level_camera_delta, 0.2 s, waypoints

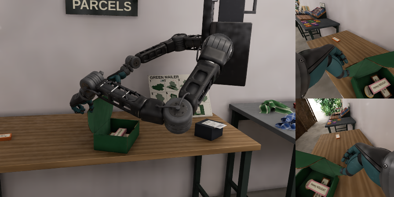R -190 376 1589, -2 79 -61, -99 9 14, 22, tips 15 29 125, 24 65 125, 6 66 126, -10 40 66. L -262 379 1227, 21 80 57, 97 -8 -25, 24, tips 15 -27 124, 24 -66 125, 6 -66 125, -10 -40 66. Base. Camera 597, 1 25 97, 100 -3 0

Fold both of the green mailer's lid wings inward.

R498512491500500500498t500501500i500499500m500499499r500500500 L501512509500501500498t500497500i500502499m500503500r500500499 B500500500
